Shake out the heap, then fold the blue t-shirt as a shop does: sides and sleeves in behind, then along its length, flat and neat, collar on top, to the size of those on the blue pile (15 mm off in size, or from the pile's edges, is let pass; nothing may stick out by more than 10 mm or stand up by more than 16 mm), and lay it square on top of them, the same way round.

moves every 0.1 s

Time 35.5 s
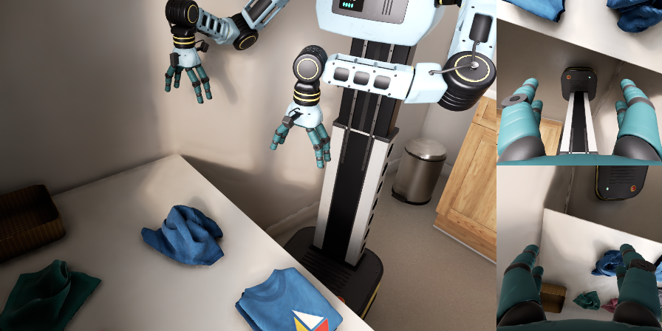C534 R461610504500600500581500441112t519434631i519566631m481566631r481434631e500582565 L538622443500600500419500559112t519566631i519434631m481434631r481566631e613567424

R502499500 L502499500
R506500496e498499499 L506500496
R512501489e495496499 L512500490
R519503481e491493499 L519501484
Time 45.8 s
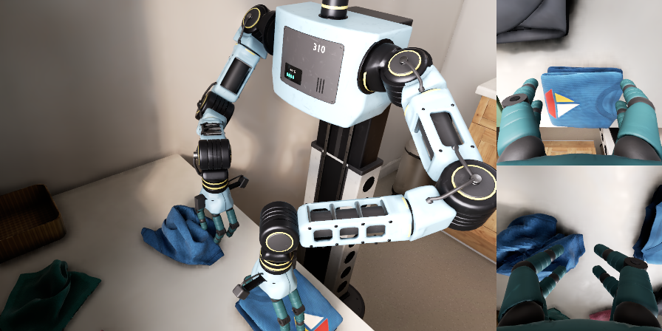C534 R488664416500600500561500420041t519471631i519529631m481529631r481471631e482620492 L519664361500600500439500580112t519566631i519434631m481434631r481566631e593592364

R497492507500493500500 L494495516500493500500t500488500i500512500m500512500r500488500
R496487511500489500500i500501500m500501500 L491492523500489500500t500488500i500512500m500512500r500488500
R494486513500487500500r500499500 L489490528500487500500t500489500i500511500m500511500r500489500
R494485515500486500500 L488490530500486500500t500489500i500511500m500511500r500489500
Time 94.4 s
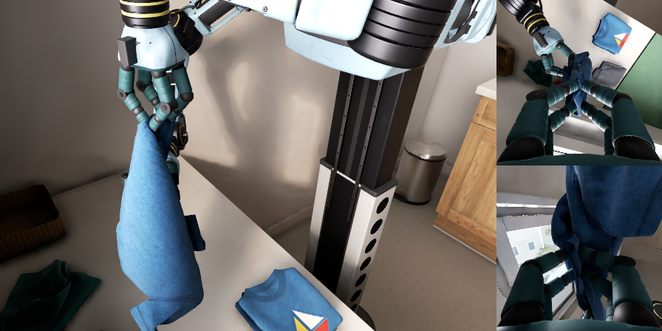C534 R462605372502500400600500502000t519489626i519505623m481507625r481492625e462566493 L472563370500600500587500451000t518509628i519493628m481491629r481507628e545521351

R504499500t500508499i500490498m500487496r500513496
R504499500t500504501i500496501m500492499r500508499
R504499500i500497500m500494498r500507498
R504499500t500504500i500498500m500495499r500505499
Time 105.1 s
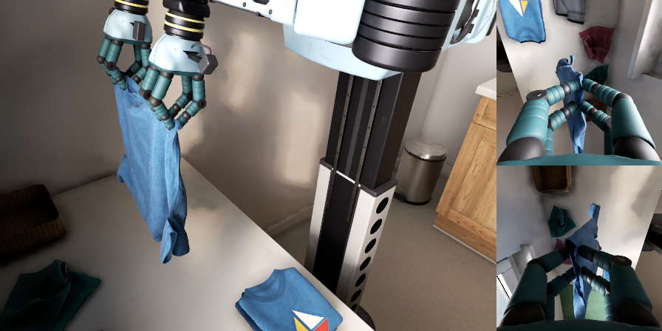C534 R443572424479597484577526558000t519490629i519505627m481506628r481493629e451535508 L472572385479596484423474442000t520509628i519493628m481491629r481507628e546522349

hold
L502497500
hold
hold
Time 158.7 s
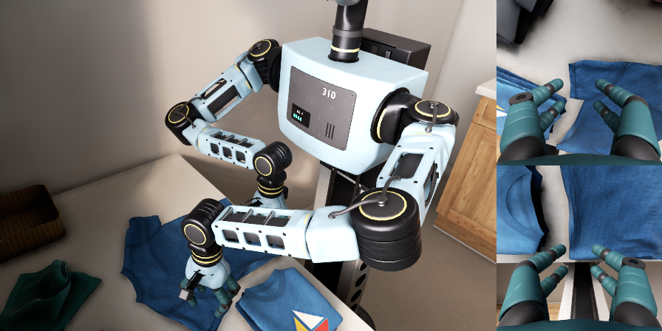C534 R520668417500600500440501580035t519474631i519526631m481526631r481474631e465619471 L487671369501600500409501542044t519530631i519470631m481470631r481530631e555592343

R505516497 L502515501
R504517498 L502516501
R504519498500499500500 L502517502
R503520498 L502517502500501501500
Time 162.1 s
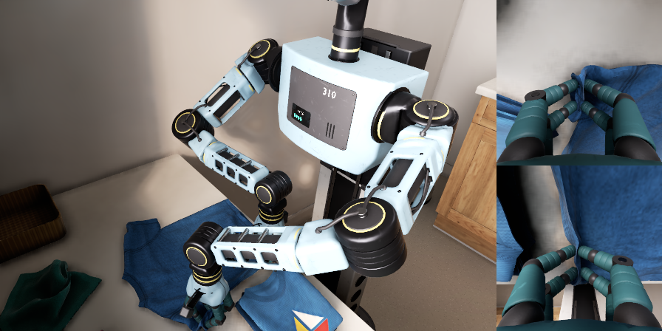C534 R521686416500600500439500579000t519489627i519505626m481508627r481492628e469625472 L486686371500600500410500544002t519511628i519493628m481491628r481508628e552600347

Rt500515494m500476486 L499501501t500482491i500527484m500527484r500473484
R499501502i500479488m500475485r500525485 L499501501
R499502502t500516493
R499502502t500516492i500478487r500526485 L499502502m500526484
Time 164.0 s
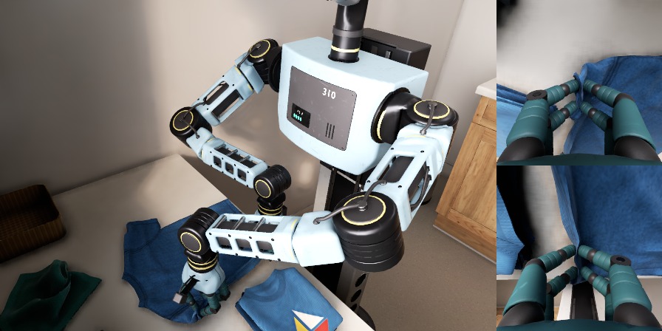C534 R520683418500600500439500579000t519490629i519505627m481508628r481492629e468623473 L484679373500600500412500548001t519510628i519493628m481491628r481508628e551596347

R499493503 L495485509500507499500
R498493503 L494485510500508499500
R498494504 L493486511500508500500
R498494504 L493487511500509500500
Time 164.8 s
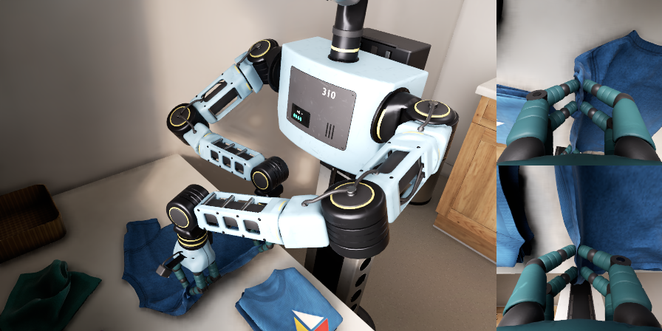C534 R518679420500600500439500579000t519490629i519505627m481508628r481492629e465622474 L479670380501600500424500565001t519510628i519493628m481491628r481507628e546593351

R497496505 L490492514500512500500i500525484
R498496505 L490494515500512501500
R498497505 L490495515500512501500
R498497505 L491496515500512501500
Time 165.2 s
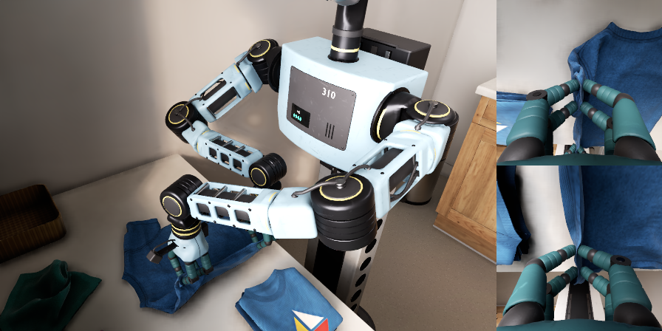C534 R517677421500600500439500579000t519490629i519505627m481508628r481492629e464621476 L475668384500600500432500574000t519510628i519493628m481491628r481507628e542592354

R497498505 L490497514500512500500
R497499505 L490498515500513500500
R497499505 L490500515500513500500
R498500504 L491501514500512501500
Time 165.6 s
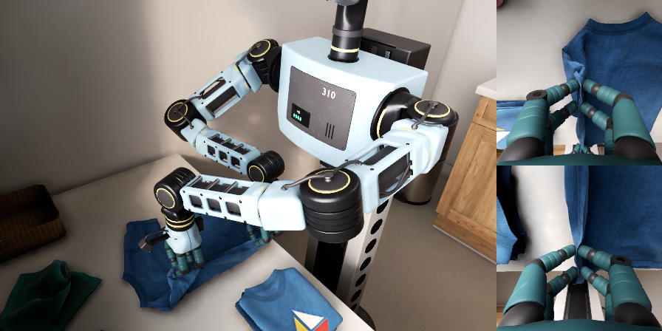C534 R516677423500600500439500579000t519490629i519505627m481508628r481492629e463620478 L471667390500600500445500584000t519510628i519493628m481491628r481507628e538593358

R499500503 L494501510500508501500
hold
hold
hold
hold
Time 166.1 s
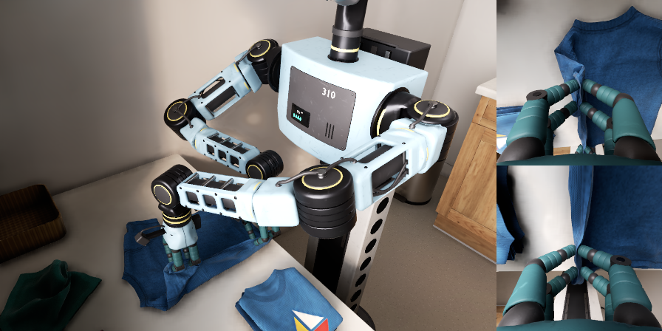C534 R515677423500600500439500579000t519490629i519505627m481508628r481492629e463620478 L469667392500600500451500587000t519510628i519493628m481491628r481507628e537593360

hold
hold
hold
L502500500
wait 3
R500499501500501500500 L498499505500505499500
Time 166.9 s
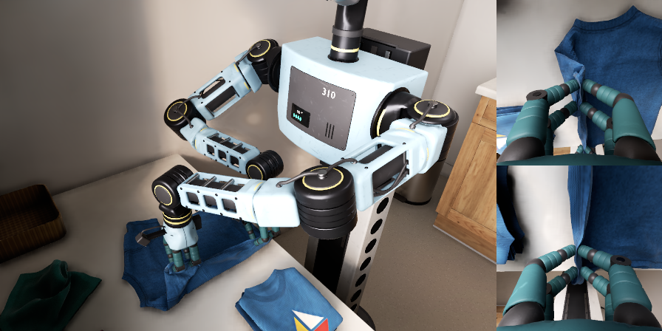C534 R515677423500600500439500579000t519490629i519505627m481508628r481492629e463620478 L470668392500600500451500587000t519510628i519493628m481491628r481507628e537593360

R499498502 L494500509500508499500
R498499503 L492502513500511500500
R498500504 L491505513500511500500
R498502504 L492507512499511501500
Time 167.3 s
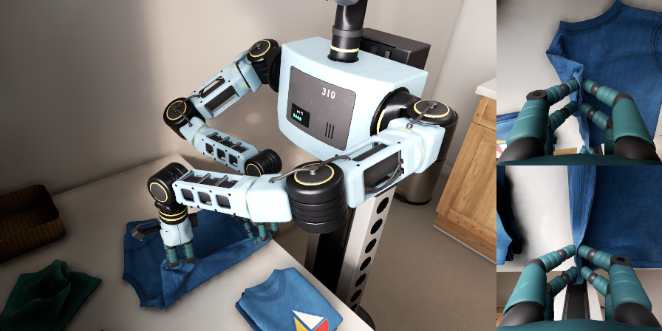C534 R515677424500600500440500580000t519490629i519505627m481508628r481492629e463620479 L467669396501600500462500593000t519510628i519493628m481491628r481507628e534594364

R499503504 L493508511499510501500
R499504504 L493509511500510501500
R499504504 L494510511500509500500
R499505503 L494512510500508500500
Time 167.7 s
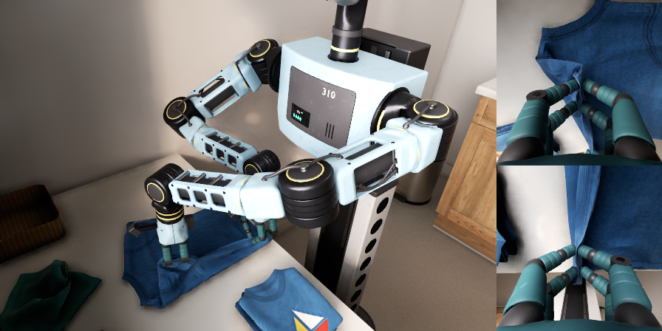C534 R514678425500600500440500580000t519490629i519505627m481508628r481492629e462620481 L464672399501600500473500596000t519510628i519493628m481491628r481507628e532596368

R499505503 L495512509500507500500
R499505502 L496513507500506501500
R499505502 L497513506500505501500
R500506502 L498514505500504501500
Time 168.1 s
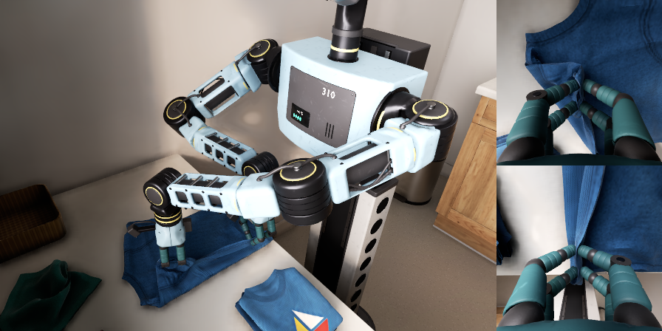C534 R513680426500600500440500580000t519490629i519505627m481508628r481492629e462620482 L462677402500600500479500598000t519510628i519493628m481491628r481507628e530599373

R500507502 L498514504500504500500
R500507501 L499515503
R500506501 L499515502
R501504500 L500511501
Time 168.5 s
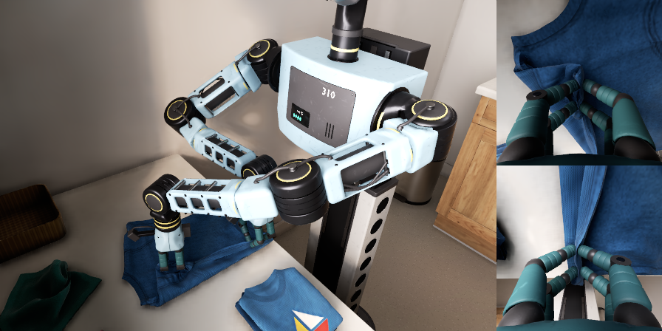C534 R513682427500600500440500580000t519490629i519505627m481508628r481492629e462621483 L461682403501600500482500598000t519510628i519493628m481491628r481507628e529602377

hold
hold
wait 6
R499499503t500516493i500480488m500476486r500525486 L501498504t499486494i500522487m500523487r500478487
R497498506t500506497i500493496m500489494r500511494 L500498507t499495498i500509495m500511495r500491495
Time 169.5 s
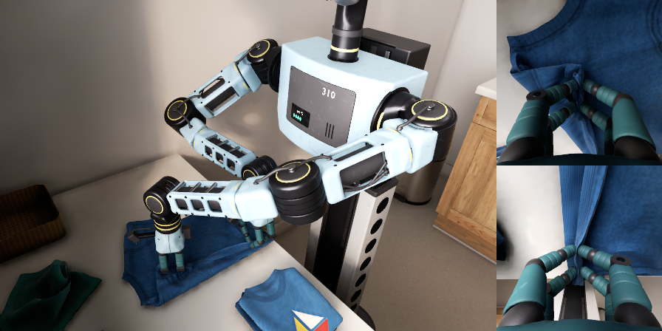C534 R513683427500600500440500580000t519490629i519505627m481508628r481492629e463621483 L461683403500600500482500598000t519510628i519493628m481491628r481507628e529603377

R496498507t500494501i500509502m500506501r500495501 L500497508t499506502i500493502m500495502r500507502
R497498506t500490502i500515503m500512502r500488502 L500497507t500511503i500486503m500488503r500513503
R498498504t500486503i500519504m500516503r500484503 L500498505t500514503i500482503m500484503r500517503
R498499504t500492501i500512502m500511502r500489502 L501499505t500508502i500489502m500489502r500511502
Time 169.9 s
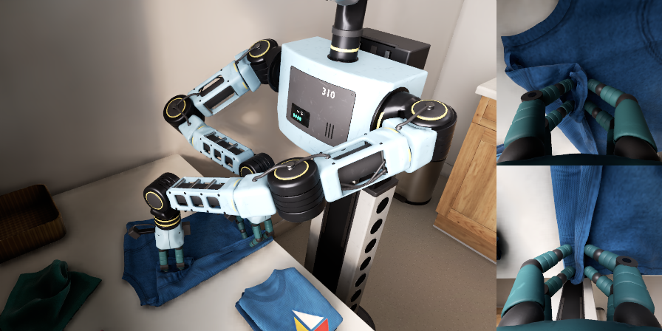C534 R511682429500600500440500580021t519480631i519517630m481518630r481483630e461620485 L461682405500600500482500598022t519520631i519482631m481482631r481518631e528602379

R498499503t500494500i500508501m500508501r500492501 L501499504t500505500i500492500m500492500r500508500
R498500504t500496500i500506500m500506500r500494500 L501499505t500504500i500495500m500494500r500505500
R498500504t500496500 L500499505t500504500i500495500r500504500
R498500504t500495500i500506500m500505500r500494500 L500499505t500505500i500495500m500495500r500505500
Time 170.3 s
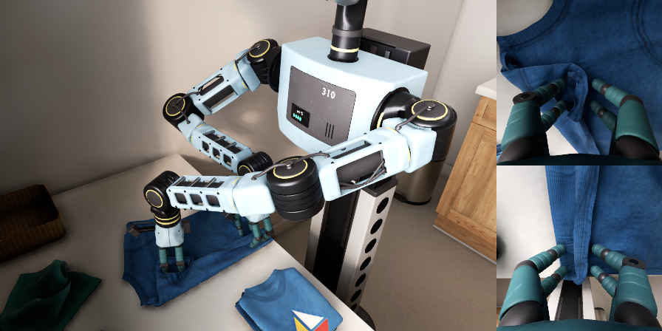C534 R510682430500600500440500580036t519474631i519526631m481526631r481474631e461620487 L461682407500600500482500598036t519526631i519474631m481474631r481526631e528602380

R499499504i500504500m500504500r500496500 L501500504m500496500
R499499504t500495500i500505500m500505500r500495500 L501499504t500505500i500495500m500495500r500505500
R499499504 L501499504m500496500r500504500
R498500503t500495500i500505500m500505500r500495500 L501499504t500505500i500495500m500495500r500505500
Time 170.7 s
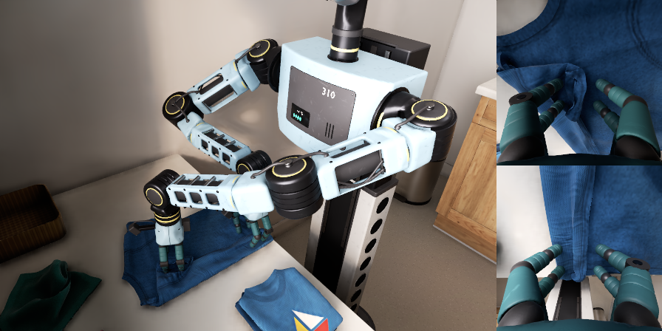C534 R510682431500600500440500580047t519468631i519531631m481531631r481469631e460619489 L460682408500600500482500598046t519532631i519469631m481469631r481531631e528603381

R498500503m500504500 L501500505i500496500m500496500r500504500
R498500503t500495500i500505500m500506500r500495500 L500500504t500505500i500494500m500494500r500505500
R498500504i500504500m500504500r500496500 L500499504i500496500m500496500r500504500
R498500504t500495500i500506500m500505500r500494500 L501499504t500505500i500495500m500495500r500506500
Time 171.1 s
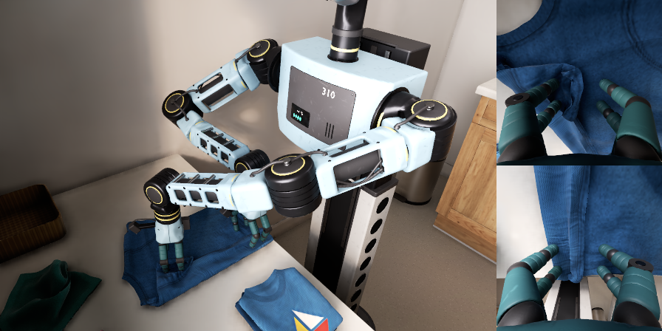C534 R509682432500600500440500580057t519463631i519536631m481536631r481464631e460619490 L460682410501600500482500598057t519537631i519464631m481464631r481536631e527603383

R499500504t500497500i500504500m500504500r500496500 L501499505i500496500m500496500r500504500
R499499503 L501499505
R500499502
hold
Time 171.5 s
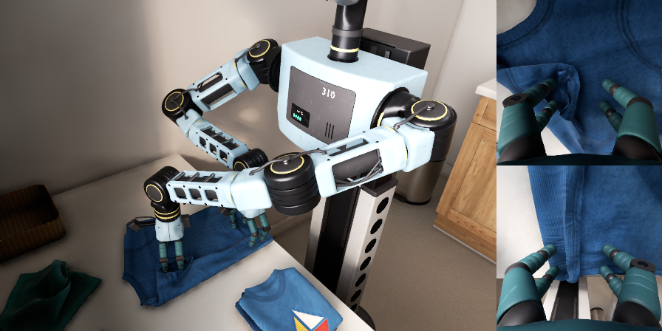C534 R508682434500600500440500580063t519460631i519539631m481540631r481461631e460618491 L460682411501600500482500598063t519540631i519460631m481460631r481539631e527603384

hold
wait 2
R500500501 L501500501
R499500503 L501500503
R498500504 L501500504
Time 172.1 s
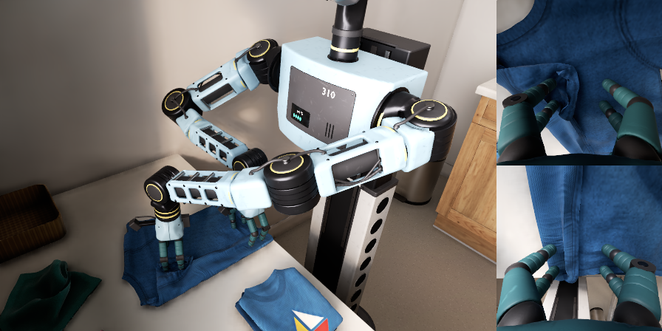C534 R507682434500600500440500580063t519460631i519540631m481540631r481460631e459618492 L460682412500600500482500598064t519540631i519460631m481460631r481539631e527603384

R498500505 L501499505
R497500505 L500499506
R497500505 L500499507
R497500505 L500500507
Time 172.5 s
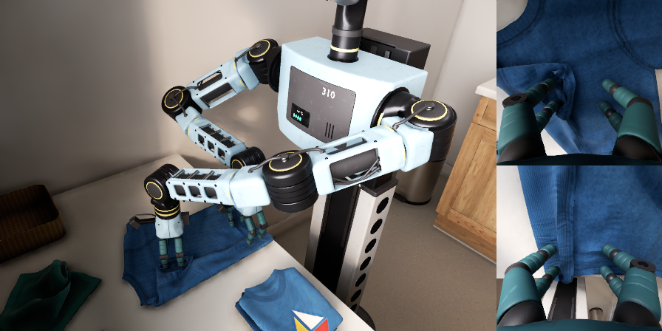C534 R506682436500600500440500580063t519460631i519540631m481540631r481460631e459618494 L459682414501600500482500598064t519540631i519460631m481460631r481539631e526603386

R497500506 L500500507
R497500506 L500500506
R497500505 L500499506
R498500504 L501499506
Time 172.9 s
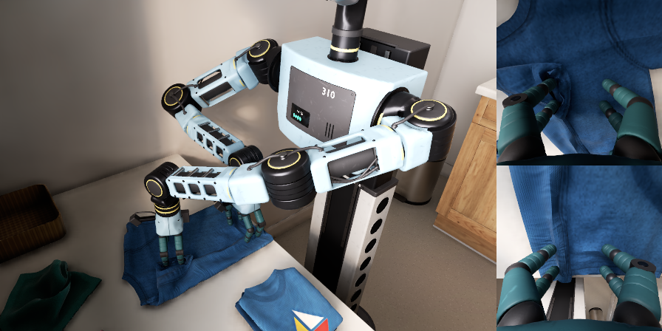C534 R505682438500600500440500580063t519460631i519540631m481540631r481460631e458617497 L459682416501600500482500598064t519540631i519460631m481460631r481539631e526603388

R498500504 L501499505
hold
R500500501
hold
hold
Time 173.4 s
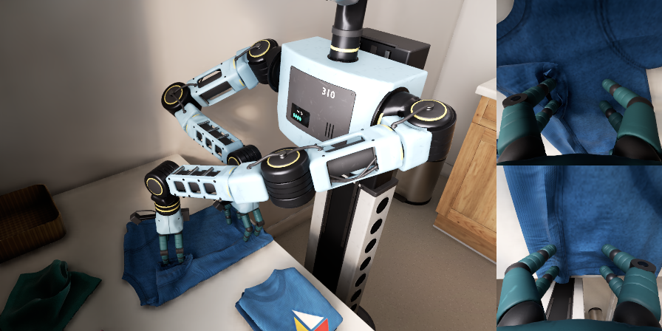C534 R504682438500600500440500580063t519460631i519540631m481540631r481460631e458616498 L459682417501600500482500598064t519540631i519460631m481460631r481539631e526603389

R501500501 L502499498
R500500502 L502499495
R498500504 L503499492
R497500505 L503500491
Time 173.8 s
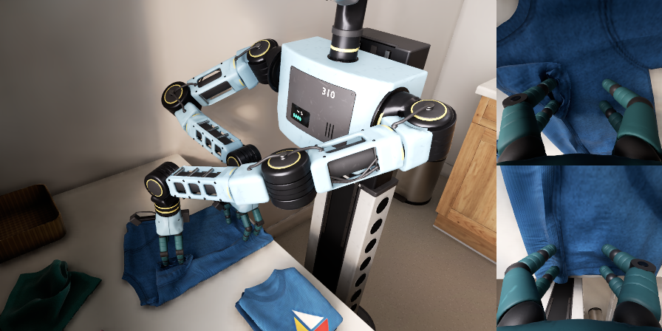C534 R503683439500600500440500580063t519460631i519540631m481540631r481460631e458616499 L459682416500600500482500598064t519540631i519460631m481460631r481539631e526603388

R497500506 L503500491
R497500506 L503499493t500495500i500506500m500506500r500494500
R497500506 L503497494t500489500i500512500m500512500r500488500
R496500506 L502496495t500488500i500512500m500512500r500488500
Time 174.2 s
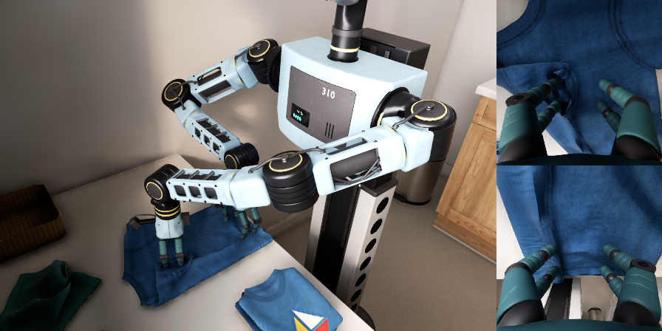C534 R502683441500600500440500580063t519460631i519540631m481540631r481460631e458615502 L459682413500600500482500598049t519533632i519467631m481467631r481532631e526603385

R497500506 L502495495t500488500i500512500m500512500r500488500
R497500506 L502494494t500487500i500512500m500512500r500488500
R497500505 L503493493t500489500i500512500m500512500r500489500
R498500504t500505500i500495500m500495500r500505500 L503493492t500493498i500510498m500510498r500490498
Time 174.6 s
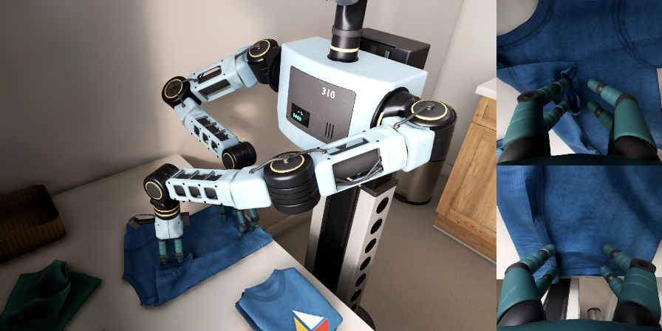C534 R500683443500600500440500580063t519460631i519539631m481540631r481461631e458614504 L460680411500600500482500598021t519518631i519481631m481481631r481519631e527602383

R498497503 L503494491t500497500i500504500m500504500r500496500
R498493504t500505500i500495500m500495500r500505500 L503494490t500493498i500509497m500509497r500491497
R497489504t500504499i500493499m500493499r500507499 L504495489t500487495i500518492m500518492r500482492
R497487505t500514497i500479496m500479496r500521496 L504496489t500501501i500499501m500499501r500501501
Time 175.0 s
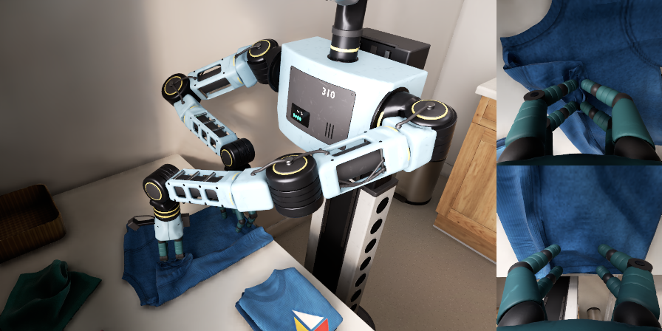C534 R499681445500600500440500580048t519467631i519532630m481532631r481468631e457613506 L460679408500600500482500598000t519508628i519493627m481493627r481507627e528601380

R496485506t500501500i500499500m500499500r500501500 L504497488t500506502
R496484506 L503497488
R496484506 L503497488
R496485506 L503498488
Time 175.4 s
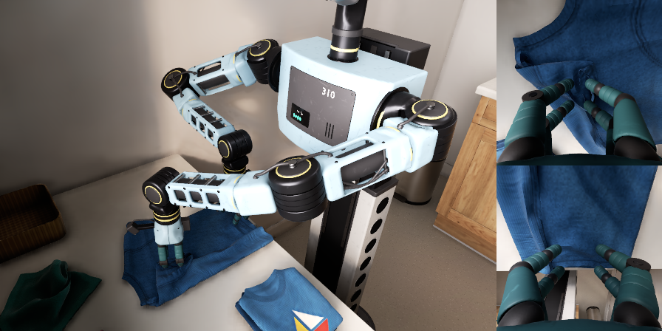C534 R498675447500600500440500580048t519468631i519532631m481532631r481468631e457610509 L461678404500600500482500598015t519516631i519485631m481485631r481515631e529600377

R497487505 L503499489
R497489504 L503500490
R499493503
hold
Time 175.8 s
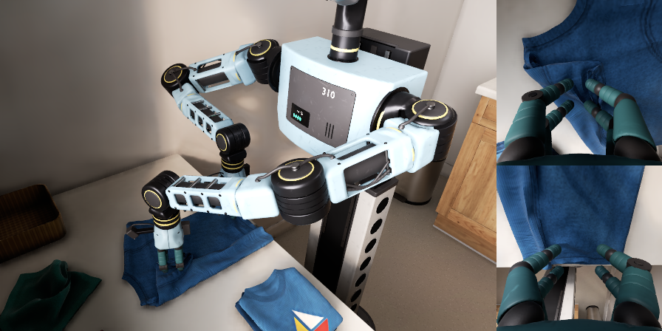C534 R496672448500600500440500580049t519467631i519532631m481533631r481468631e456607512 L461678401500600500482500598016t519516631i519484631m481484631r481515631e529600374

hold
R501499500 L502499500
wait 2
L502502499502500501500
L502504499504500501500
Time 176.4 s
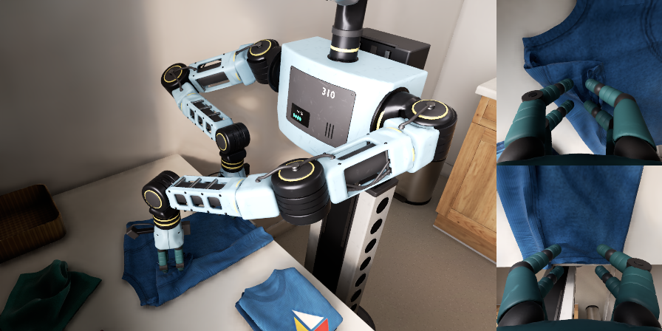C534 R496672448500600500440500580049t519467631i519532631m481533631r481468631e456607512 L462678401500600500482500598016t519516631i519484631m481484631r481515631e530600374

L502507498506500501500
L501508497507500502500
L502509497507500502500
L502510497508500502500
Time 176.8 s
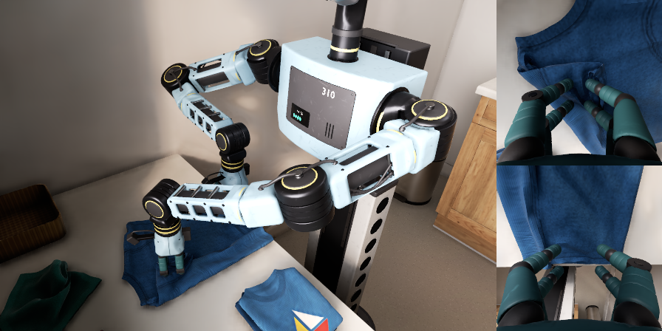C534 R496672448500600500440500580049t519467631i519532631m481533631r481468631e456607512 L462681401499600507482492598016t519516631i519484631m481484631r481515631e531602372

L502509497507500501500
L502507498506500501500
L502505499504500501500
hold
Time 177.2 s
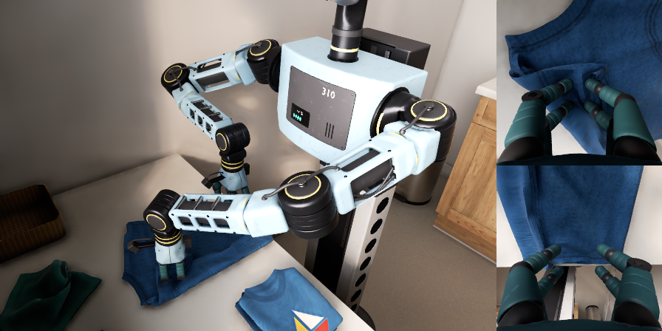C534 R496672448500600500440500580049t519467631i519532631m481533631r481468631e456607512 L462684400498599515482485597016t519516631i519484631m481484631r481515631e533605371

hold
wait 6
L501500500
L501501500
hold
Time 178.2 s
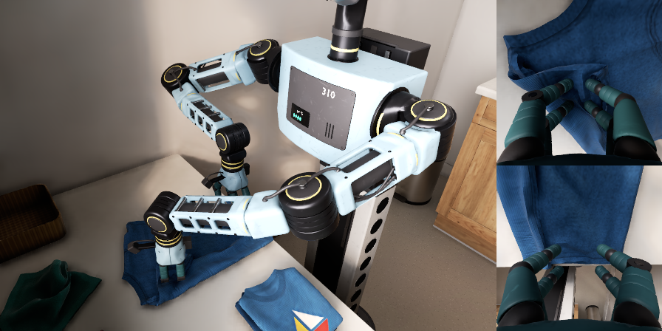C534 R496672448500600500440500580049t519467631i519532631m481533631r481468631e456607512 L462684400497599515483484597016t519516631i519484631m481484631r481515631e533605370

hold
L501500500
L501501500
Lt500503500i500496500m500496500r500503500
L501500501499500500500
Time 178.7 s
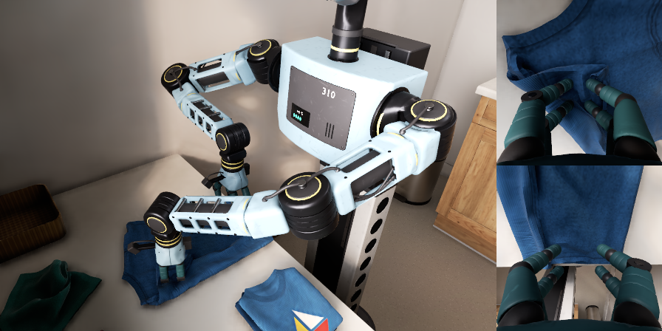C534 R496672448500600500440500580049t519467631i519532631m481533631r481468631e456607512 L462684400497599515483485597018t519518631i519483631m481483631r481517631e533605371

L501500503498500500500t500503500i500494500m500494500r500504500
L501501504497500500500t500504500i500493500m500493500r500505500
L501501505497500500500i500492500m500492500
L500500505497500499500t500505500i500490500m500490500r500505500
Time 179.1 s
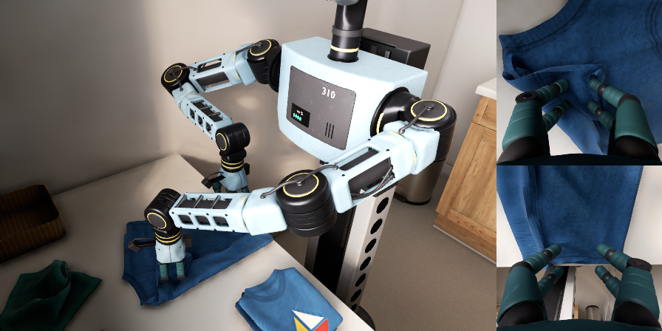C534 R496672448500600500440500580049t519467631i519532631m481533631r481468631e456607512 L462685401497599512483488598028t519522631i519478630m481478630r481522631e532605372

L500500504i500491500m500491500r500504500
L500500504498500500500t500505500i500489500m500489500r500505500
L501500504498500500500t500504500i500491500m500491500r500505500
L501500504t500505500i500490500m500490500r500506500
